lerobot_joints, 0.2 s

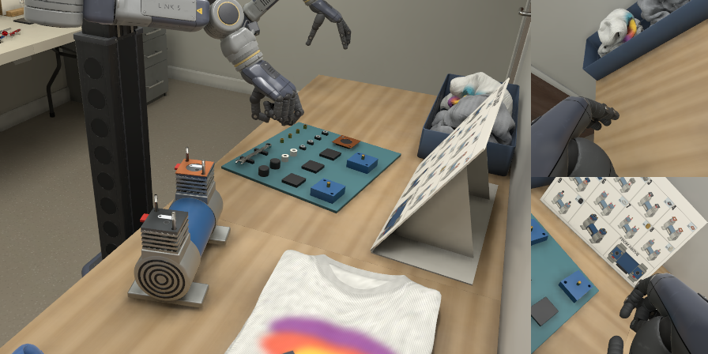R joints 69 101 -95 114 70 -55 51, 480 -248 980, 0 0 -100, 100 8 -1, 12, tips 17 28 106, 17 66 108, 7 43 74, -10 40 66, -22 39 59. L joints 93 47 -52 116 49 -98 5, 374 447 975, 0 0 -100, -97 -26 0, 96, tips 15 12 123, 21 -106 124, 4 -106 125, -13 -107 122, -28 -104 102. Torso joints 557. Base. Camera 847 -1200 1425, -32 81 -49, 92 40 5
{"right_j1.pos": 68.6, "right_j2.pos": 101.1, "right_j3.pos": -94.9, "right_j4.pos": 113.9, "right_j5.pos": 70.2, "right_j6.pos": -54.7, "right_j7.pos": 50.6, "right_grip.pos": 13, "right_thumb_x.pos": 17.3, "right_thumb_y.pos": 27.5, "right_thumb_z.pos": 106.4, "right_index_x.pos": 17.4, "right_index_y.pos": 66.3, "right_index_z.pos": 107.9, "right_middle_x.pos": 6.6, "right_middle_y.pos": 43.3, "right_middle_z.pos": 73.8, "right_ring_x.pos": -9.8, "right_ring_y.pos": 40.0, "right_ring_z.pos": 66.3, "right_little_x.pos": -21.6, "right_little_y.pos": 38.9, "right_little_z.pos": 59.3, "left_j1.pos": 93.0, "left_j2.pos": 46.6, "left_j3.pos": -51.8, "left_j4.pos": 115.8, "left_j5.pos": 49.4, "left_j6.pos": -97.7, "left_j7.pos": 4.8, "left_grip.pos": 100, "left_thumb_x.pos": 15.1, "left_thumb_y.pos": 12.0, "left_thumb_z.pos": 123.1, "left_index_x.pos": 21.1, "left_index_y.pos": -105.7, "left_index_z.pos": 124.2, "left_middle_x.pos": 4.0, "left_middle_y.pos": -106.2, "left_middle_z.pos": 125.3, "left_ring_x.pos": -12.5, "left_ring_y.pos": -106.9, "left_ring_z.pos": 121.5, "left_little_x.pos": -28.1, "left_little_y.pos": -104.4, "left_little_z.pos": 102.2, "t1.pos": 557.5, "forward.pos": 0.0, "left.pos": 0.0, "turn_left.pos": 0.0}

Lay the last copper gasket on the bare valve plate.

{"right_j1.pos": 57.2, "right_j2.pos": 99.8, "right_j3.pos": -97.3, "right_j4.pos": 112.8, "right_j5.pos": 62.7, "right_j6.pos": -59.4, "right_j7.pos": 64.6, "right_grip.pos": 13, "right_thumb_x.pos": 17.3, "right_thumb_y.pos": 27.7, "right_thumb_z.pos": 106.8, "right_index_x.pos": 17.3, "right_index_y.pos": 65.6, "right_index_z.pos": 107.9, "right_middle_x.pos": 6.6, "right_middle_y.pos": 44.1, "right_middle_z.pos": 73.4, "right_ring_x.pos": -9.8, "right_ring_y.pos": 40.0, "right_ring_z.pos": 65.8, "right_little_x.pos": -21.1, "right_little_y.pos": 39.2, "right_little_z.pos": 59.4, "left_j1.pos": 93.0, "left_j2.pos": 46.8, "left_j3.pos": -51.7, "left_j4.pos": 115.8, "left_j5.pos": 49.7, "left_j6.pos": -97.8, "left_j7.pos": 4.9, "left_grip.pos": 100, "left_thumb_x.pos": 15.1, "left_thumb_y.pos": 12.0, "left_thumb_z.pos": 123.1, "left_index_x.pos": 21.1, "left_index_y.pos": -105.7, "left_index_z.pos": 124.2, "left_middle_x.pos": 4.0, "left_middle_y.pos": -106.2, "left_middle_z.pos": 125.3, "left_ring_x.pos": -12.5, "left_ring_y.pos": -106.9, "left_ring_z.pos": 121.5, "left_little_x.pos": -28.1, "left_little_y.pos": -104.4, "left_little_z.pos": 102.2, "t1.pos": 555.9, "forward.pos": -0.1, "left.pos": 0.0, "turn_left.pos": 0.0}
